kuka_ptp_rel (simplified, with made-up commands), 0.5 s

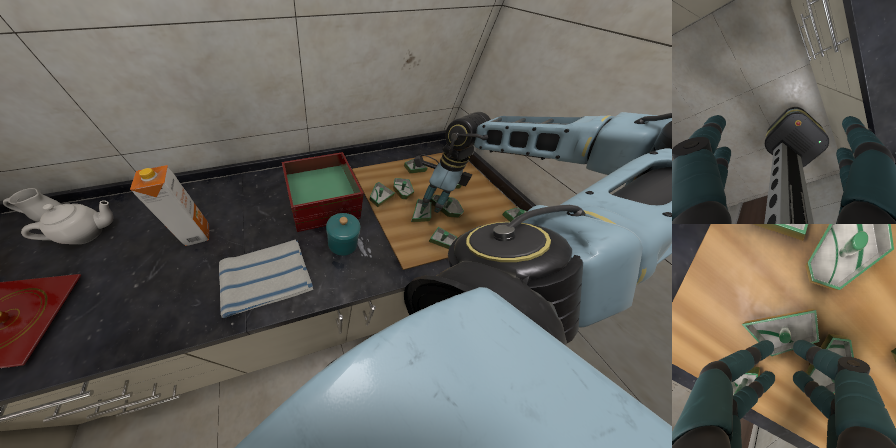R joints 56 115 -77 107 -81 69 -114, 275 -564 822, -1 0 -100, 28 -96 0, 18, tips 18 -17 131, 19 17 131, -19 17 131, -19 -18 131. L joints 115 109 -96 133 -84 108 -23, 289 406 940, 0 0 -100, 67 -74 0, 112, tips 19 66 131, 19 -66 131, -19 -66 131, -19 66 131. Torso joints 605. Base. Head -40 52. Camera 109 -49 1299, 48 -40 -78, -64 -77 0

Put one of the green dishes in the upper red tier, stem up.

R: PTP_REL {A1 -0.11, A2 -0.41, A3 0.04, A4 -0.49, A5 -0.03, A6 -0.02, A7 -0.09}
